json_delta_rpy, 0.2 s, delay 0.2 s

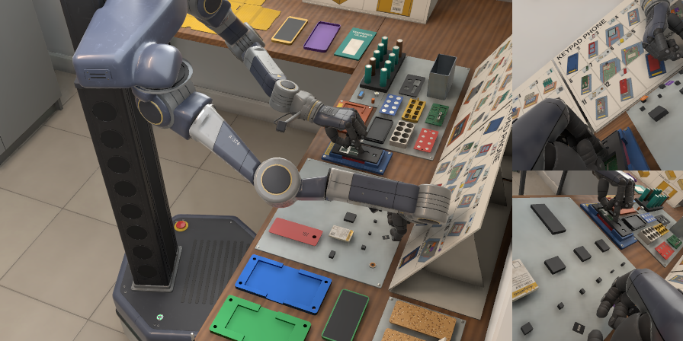R 564 -281 787, -14 -1 -99, -12 99 1, 6, tips 17 31 106, 18 62 107, 6 43 74, -10 40 67, -21 39 60. L 491 -12 788, 59 -27 -76, -69 32 -65, 0, tips 21 -44 81, 17 -51 126, 6 -44 74, -10 -40 66, -22 -38 59. Base. Camera 439 -1351 1992, -11 72 -69, 99 10 -6

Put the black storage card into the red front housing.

{"right": {"position": {"x": -6.2, "y": -0.9, "z": -11.2}, "grip": 0.06}, "left": {"position": {"x": -3.7, "y": 8.7, "z": 18.1}, "rotation": {"roll": 0.4, "pitch": 1.0, "yaw": -0.1}, "index": {"index_x": -0.3, "index_y": -0.1, "index_z": -0.6}}}
